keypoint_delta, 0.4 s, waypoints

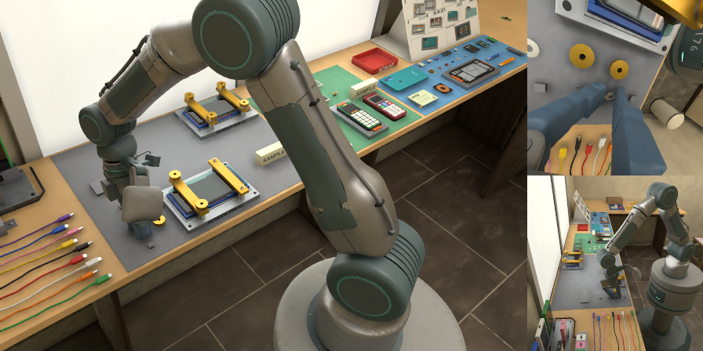R -203 747 615, 18 96 -23, 59 -29 -75, 16. Base. Camera 760, 4 68 73, 100 -6 0

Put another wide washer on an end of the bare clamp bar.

R500498499492504511510495489
